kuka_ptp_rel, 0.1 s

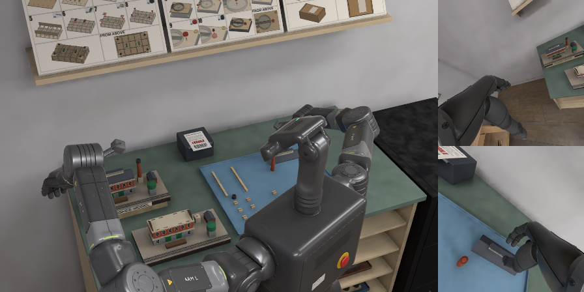R joints 87 65 -119 58 92 -28 22, 531 -610 69, 0 0 -100, 92 -38 0, 28, tips 15 26 125, 24 68 126, 6 68 125, -10 40 66, -21 39 60. L joints 5 119 25 101 113 -76 22, 382 394 501, 0 0 -100, -100 0 0, 96, tips 15 12 123, 21 -106 124, 4 -106 125, -13 -107 122, -28 -104 102. Torso joints 392. Base. Camera -587 888 1454, 56 -57 -60, -71 -71 1

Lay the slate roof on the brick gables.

R: PTP_REL {A1 -0.41, A2 -0.14, A3 -0.15, A4 -0.08, A5 -0.26, A6 0.43, A7 0.67}
R: GRIP(27.7)
